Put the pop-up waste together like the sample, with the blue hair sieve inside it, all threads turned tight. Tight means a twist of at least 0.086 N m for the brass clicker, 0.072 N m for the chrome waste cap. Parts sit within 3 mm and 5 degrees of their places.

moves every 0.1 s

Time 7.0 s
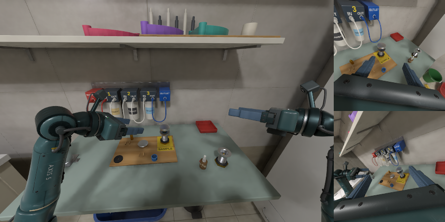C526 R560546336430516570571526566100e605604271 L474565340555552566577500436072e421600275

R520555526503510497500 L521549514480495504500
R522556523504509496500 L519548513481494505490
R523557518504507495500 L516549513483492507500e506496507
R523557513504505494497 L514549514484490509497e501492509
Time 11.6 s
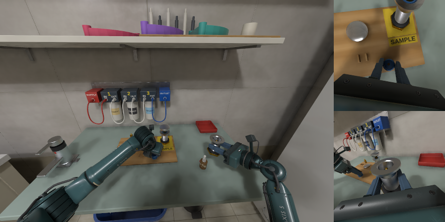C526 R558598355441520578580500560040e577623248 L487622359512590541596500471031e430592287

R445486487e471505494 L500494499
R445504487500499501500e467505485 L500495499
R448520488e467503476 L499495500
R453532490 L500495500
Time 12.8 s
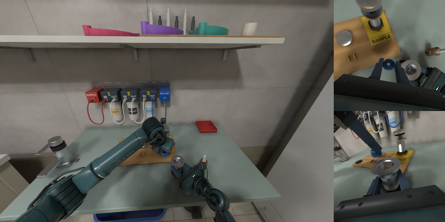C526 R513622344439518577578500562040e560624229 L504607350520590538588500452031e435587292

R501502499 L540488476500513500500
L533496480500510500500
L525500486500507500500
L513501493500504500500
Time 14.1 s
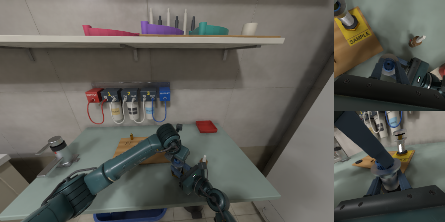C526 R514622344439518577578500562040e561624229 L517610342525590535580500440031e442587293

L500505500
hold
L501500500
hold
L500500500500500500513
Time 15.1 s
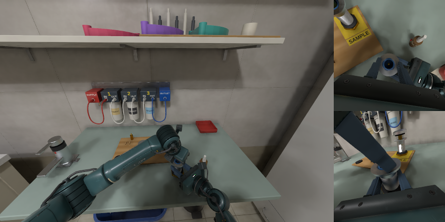C526 R513622344439518577578500563040e561624229 L517611342526590535580500440044e442587293

L484482510502496500500
L468489520505492500500
L454501529507488499500
L448506533508486499500e469508488
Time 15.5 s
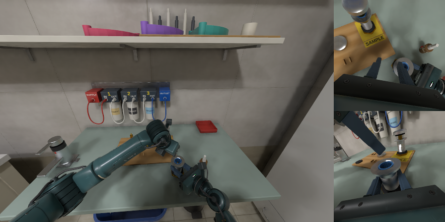C526 R513622344439518577578500563040e560624229 L507607348522588542585503448044e433586292

L447506533509486499500
L447506533510486498500
L447507533510486497500
L447507533510487497500
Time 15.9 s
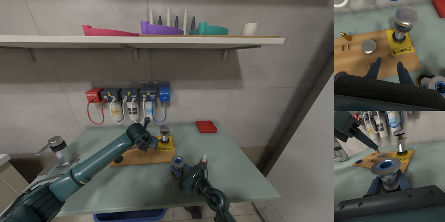C526 R514622344439519577578500563040e561624229 L480610364513580559595507471044e421588286

L448506532511487497500
L448505532511488496500
L449506531511489496497
L453505529510489496500
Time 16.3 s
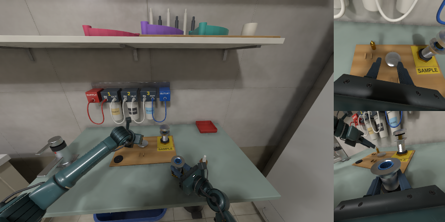C526 R514622344439519577578500563040e561624229 L457612378504568573599505490043e412590280

L460506526509491496500
L474507522508493497500
L487508518506495498500
L496505511
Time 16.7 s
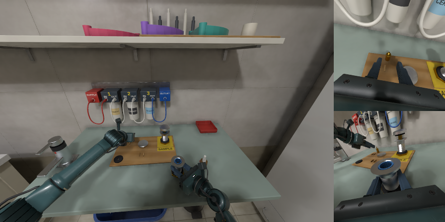C526 R514622344439519577578500563040e561624229 L445615387499560580600501501041e412591279

L499502503
hold
hold
L500505508500500500491
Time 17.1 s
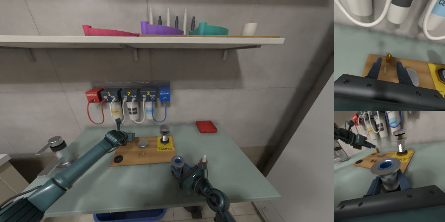C526 R513622344439519577578500563040e561624229 L444616389498559581600500502041e412592279

L500510516
L501511518
L500510515
L500510513
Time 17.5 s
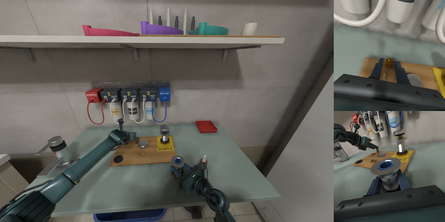C526 R513622344439519577578500562040e561624229 L443620396498559581600500502032e418590283

L500509512
L501505508
hold
hold
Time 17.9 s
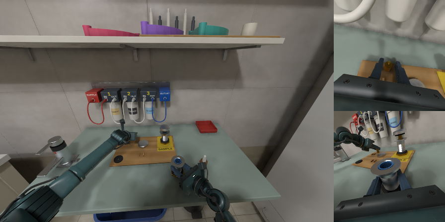C526 R513622344439519577578500562040e561624229 L443623400498559581600500502032e421589285

L500500499500500500468
hold
hold
L500500500
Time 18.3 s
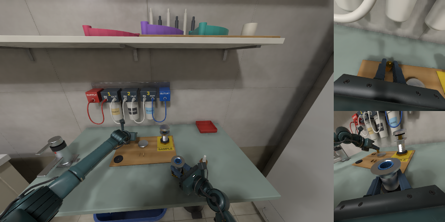C526 R514622344439519577578500562040e561624229 L443623399498559581600500502018e420590285

hold
hold
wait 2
L505491489499501500500
L513482477499503500500
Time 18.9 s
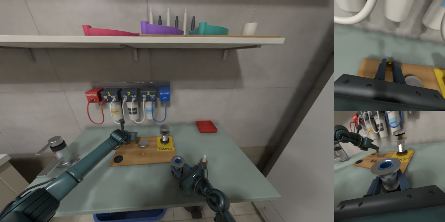C526 R514622344439518577578500563040e561624229 L445620396499559580600500501017e419590284

L529481469498508501500
L543484465497513501500
L551486462497515500500
L553487462497516500500
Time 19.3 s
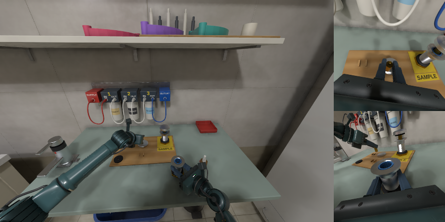C526 R513622344439519577578500563040e561624229 L464613381514562577598500482017e414592280

L553487463498516500500
L553487462499516500500
L553487462499516500500
L553487462500516500500
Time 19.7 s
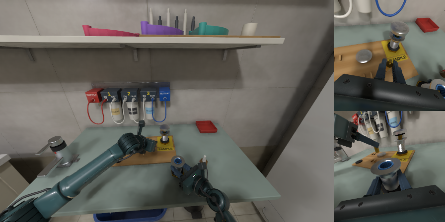C526 R513622344439518577578500563040e561624229 L487607364531564570591500459017e416593280

L553486463501517499500
L552488463501516498500
L547492465502514498500
L542497468502513499500
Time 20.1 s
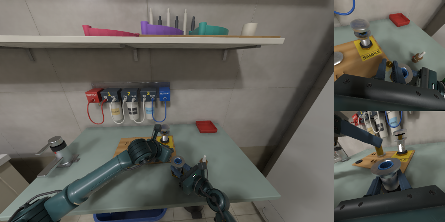C526 R513622344439518577578500563040e561624229 L509603348548561563580500439017e421595281

L533500475502510499500
L523502482502507499500
L512501491501504499500
L504500498
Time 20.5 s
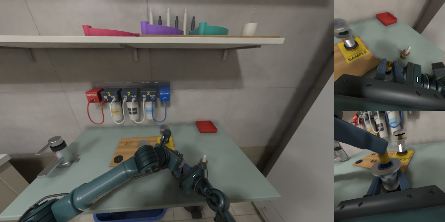C526 R513622344439518577578500563040e561624229 L518603342555559560574500432017e425597281

hold
hold
L499506499
L499512499
L499511499
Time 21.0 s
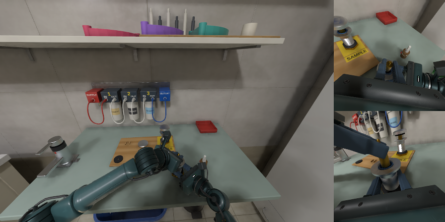C526 R513622344439519577578500563040e561624229 L518605342555559560574500432017e425598280

L500507500500501500500
L500505500500505500500
L500505499500510501500
L501505499499518501500
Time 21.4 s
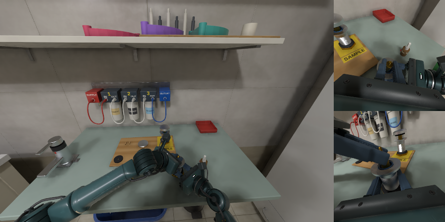C526 R513622344439518577578500563040e561624229 L518609341559559555568500427017e422597280

L502504499499526501500
L502504498499531501500
L501505497499534502500
L501505496500535502500
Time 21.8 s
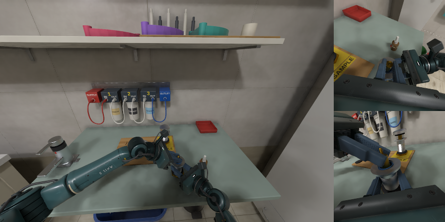C526 R514622344439519577578500562040e560624229 L518608341577558525531499405017e417587285

L501504496500536502500
L501504495500537502500
L500504495500537502500
L500503494499536502500
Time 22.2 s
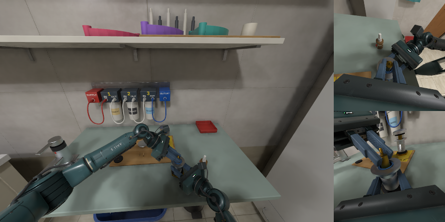C526 R514622344439519577578500562040e560624229 L518608341579558482478500402017e428581293

L499503494499534502500
L499502494499524501500
L500502495499511501500
hold
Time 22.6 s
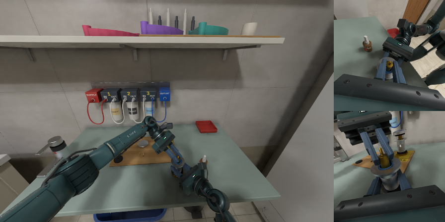C526 R513622344439518577578499563040e561624229 L518608340569559458447501415017e443574299

L500502496
L500502496499501501510
hold
L500501498499499501500
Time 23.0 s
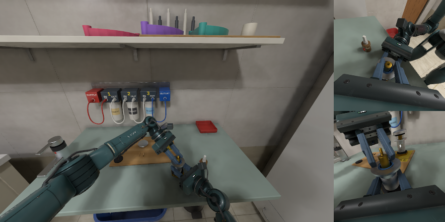C526 R514622344439519577578500562040e561624229 L518609340568559457447501415027e443574299

L500501500503499505500
L500501501508499512500
L500500503510498516500
L499500503511495518500
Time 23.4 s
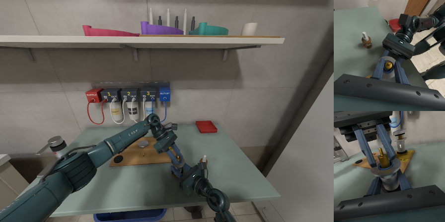C526 R514622344439519577578500563040e561624229 L518609340559572464448500414027e442571300

L498500504511492518500
L498500504510490518500
L499501503509488518500
L499501503509486519500
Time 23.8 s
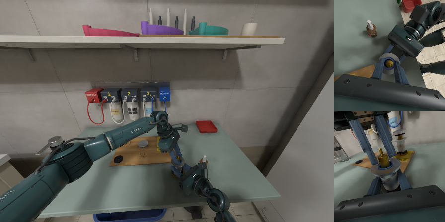C526 R514622344439519577578500563040e561624229 L518609341540590483461500408027e440564302

L498501502508484519500
L498501502507482519500
L498501502505479520500e522487502
L498500501503477520500
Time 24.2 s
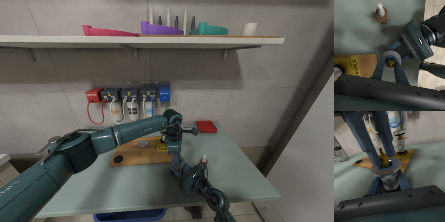C526 R514622344439519577578500563040e561624229 L517610341513599498487500401027e447557304

L498500500501468514500
L499500500501455506500
L499500500501447501500
L500500500502445499500
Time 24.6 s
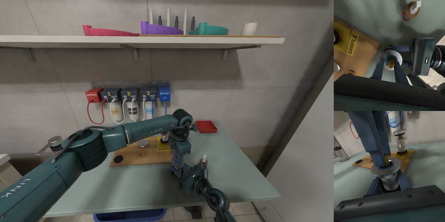C526 R514622344439519577578500563040e561624229 L516610341500600500548500412028e453555304

L501500500502444498500
L501501500502444498500
L500501500501444499500
L500500500501445499500
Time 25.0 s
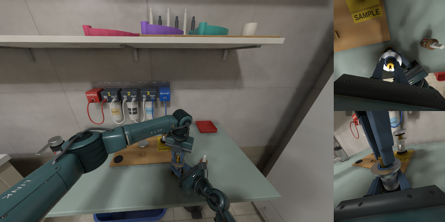C526 R514622344439519577578500562040e561624229 L516610341500600500597500477027e453556303

L500500500502445499500
L500500500502445499500
L500500500501444499500
L500500500501444499500e503508499
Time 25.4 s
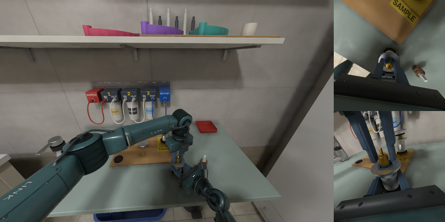C526 R514622344439519577578500562040e561624229 L516610341500600500582500558027e453558303

L500500500501459500500
L500500500501482500500
hold
hold
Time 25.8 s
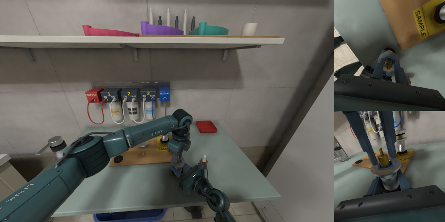C526 R514622344439519577578500563040e561624229 L516610342500600500555500583027e453560303

L500500499499503500484
L500500498499508500500
L500500499499528500500
L500501500499548501500
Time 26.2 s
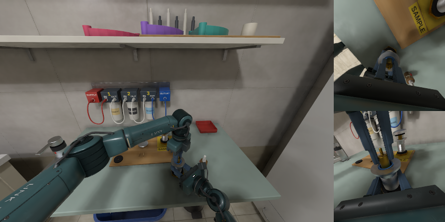C526 R513622344439519577578500563040e561624229 L516610341500600500570500571018e453559303

L500501500499557501500
L499501499498560502500
L499501499498560502500
L498501499498560503500
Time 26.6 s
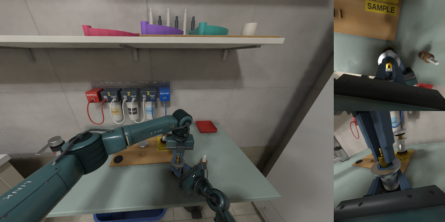C526 R513622344438519577578500563040e561624229 L517610341501600501600499491018e452557303

L497501499498559503500
L497501499498559503500
L497501500498560503500
R501502500 L496500500498560503500
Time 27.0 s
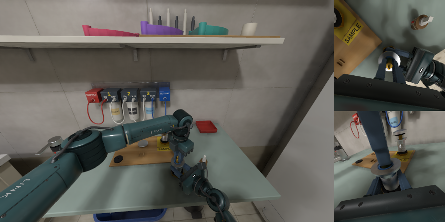C526 R513622344438519577578499563040e561624229 L517610341501600500555499417018e453555304

L496500501498559503500
L496500501499559503500e500501500
L496500502499559502500e498499500
L496500502499559502500e497498500
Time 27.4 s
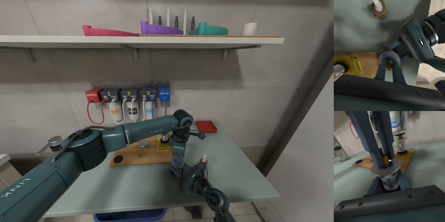C526 R513622344439519577578500563040e560624229 L517610341501600500470500405018e453554304

L496500503499559502500
L496500503499559502500
L497501503499559502500
L497501503499559503500
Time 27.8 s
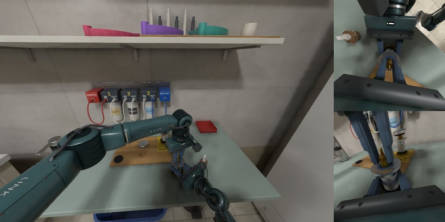C526 R513622344439519577578500562040e560624230 L517610340501600500407501463018e452553304

L497501503499560503500
L498501503499560502500
L498501503499559502500
L498501503500555502500
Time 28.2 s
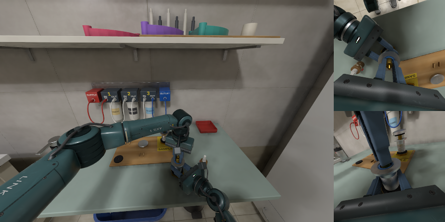C526 R513622344439518577578501562040e560624229 L517610340501600499413501550018e452552304

L499501503500535502500
hold
L500501503501502501500
hold
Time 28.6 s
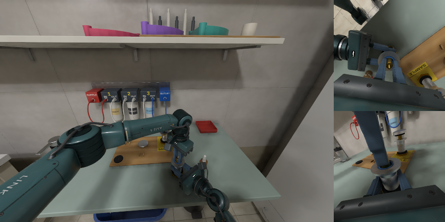C526 R513622344439518577578500562040e561624229 L516610341500600499433501574018e453552304

L500501503501500500510
L500501503502498500509
L500501501501492500500
L500500500501472500500
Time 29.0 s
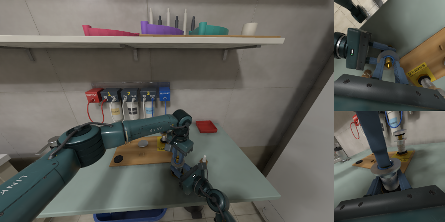C526 R513622344438518577578500563040e561624229 L516611341501600500429501570027e452552304

L500500500502452500500
L500500500502444499500
L500500500502442499500
L500500500502441499500
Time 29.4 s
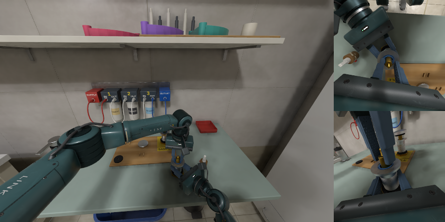C526 R513622344438518577578500563040e561624229 L516611341500600500400500498027e453552304

L501500500502441498500e500506500
L500500500502441498500
L499500500501441499500
L500500500501441499500
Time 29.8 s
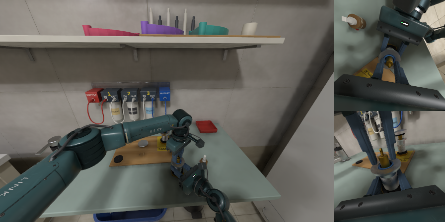C526 R513622344438518577578500563040e561624229 L516610341500600500439500421027e452554304

L501500500502441499500
L500500500502441499500
L500500500502441499500
L500500500502441499500
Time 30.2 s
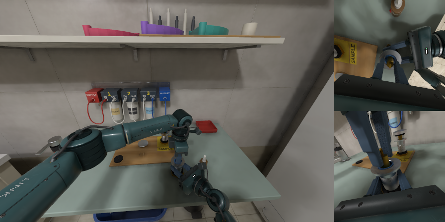C526 R513622344438518577578500563040e561624229 L516610341500600500524500403027e453554304

L501500500502442499500
L500501500502442499500
L500501500502441499500
L500500500502441499500
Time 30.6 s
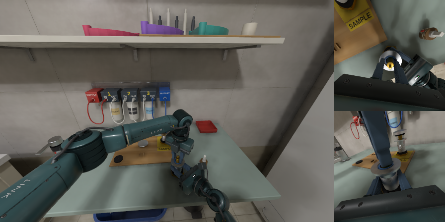C526 R513622344438518577578500563040e561624229 L516610341500600500590500457027e453556303

L501500500502441499500
L500500500502441498500
L500500500501446499485e500508498
L500500501501468500500
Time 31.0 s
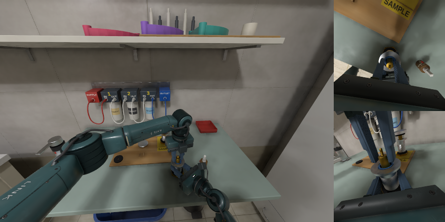C526 R513622344438518577578500563040e561623229 L516610341500600500595500532026e453558303

L501501500500496500500
L499501500499526500500
L499501500498548501500
L499501500498557502500
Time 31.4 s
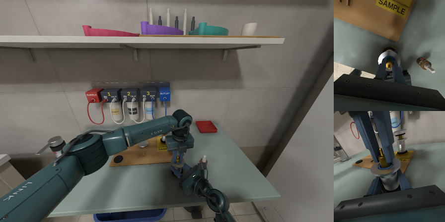C526 R513622344438518577578499563040e561624229 L517611341501600500599499513018e453558303

L499501500499560502500
L498501500498560502500
L498501501498560502500
L498501501499560502500
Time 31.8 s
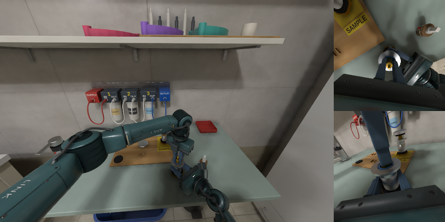C526 R513622344438518577578499563040e561624229 L517611341501600500572499431018e453556304

L497501501499559502500
L497501501499559503500
L497501502499560503500
L497501502499560502500
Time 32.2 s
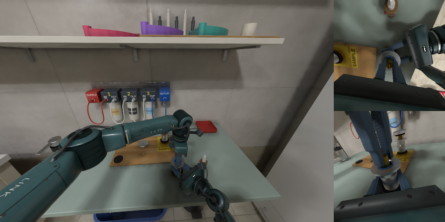C526 R513622344439518577578499563040e561624229 L517611341501600500491500400018e453554304

L497501502499559502500e501500501
L497501502499559502500
L497501502498559502500
L497501503498560502500
